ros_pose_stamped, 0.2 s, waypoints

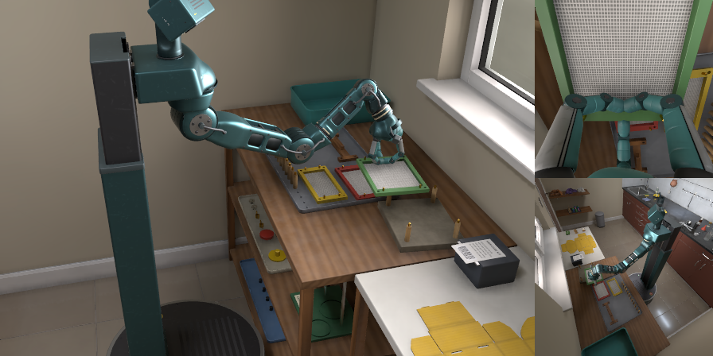R 658 36 110, -1 -8 -100, -82 57 -3, 12, tips 0 -7 135, 6 4 135, -25 15 136. Base. Camera -92 -1473 1056, 21 83 -52, 97 -24 0
pose: {position: {x: 0.6583, y: 0.0362, z: 0.1103}, orientation: {x: 0.463, y: -0.886, z: 0.031, w: 0.023}}
gripper: {position: 0.0119}
thumb: {thumb_x: 0.0000, thumb_y: -0.0066, thumb_z: 0.1352}
index: {index_x: 0.0062, index_y: 0.0036, index_z: 0.1349}
middle: {middle_x: -0.0251, middle_y: 0.0145, middle_z: 0.1355}
base: {forward: 0.0000, left: 0.0000, turn_left: 0.000}

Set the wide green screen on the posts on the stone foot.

pose: {position: {x: 0.6778, y: -0.0094, z: 0.1116}, orientation: {x: 0.455, y: -0.890, z: 0.035, w: 0.022}}
gripper: {position: 0.0000}
thumb: {thumb_x: 0.0000, thumb_y: 0.0062, thumb_z: 0.1242}
index: {index_x: -0.0102, index_y: -0.0063, index_z: 0.1174}
middle: {middle_x: -0.0041, middle_y: 0.0025, middle_z: 0.1216}
base: {forward: 0.0002, left: 0.0000, turn_left: 0.000}
